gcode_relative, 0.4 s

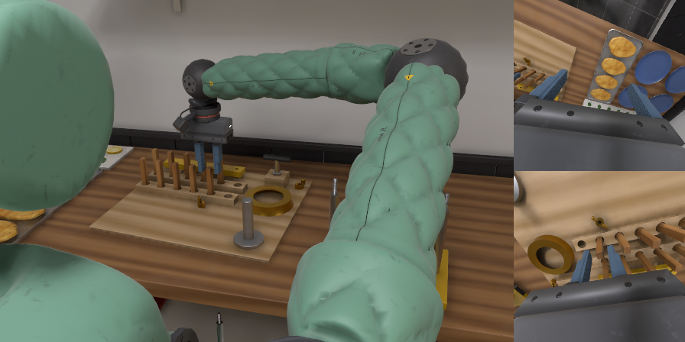R 858 26 94, 0 0 -100, 19 98 0, 30. L 696 377 316, 0 0 -100, 0 100 0, 110. Camera -158 -247 582, 89 14 -43, 15 -99 -2

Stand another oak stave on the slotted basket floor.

T1 G91 G1 X-0.2 Y0.0 Z-0.5 A0.5 B-0.3 C0.0 S0.0
